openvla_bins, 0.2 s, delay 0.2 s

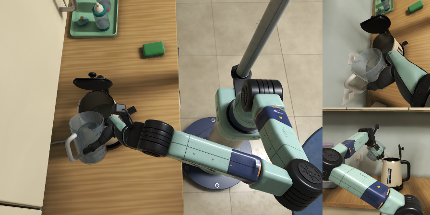R -201 88 840, -86 43 27, -3 -57 82, 82, tips 15 -1 125, 20 96 125, 3 96 125, -13 92 121, -28 93 108. Camera 1082, 0 -37 -93

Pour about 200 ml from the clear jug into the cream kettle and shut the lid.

128 128 128 128 128 128 179 128 128 128 128 128 128 128 128 128 128 128 128 128 128 128
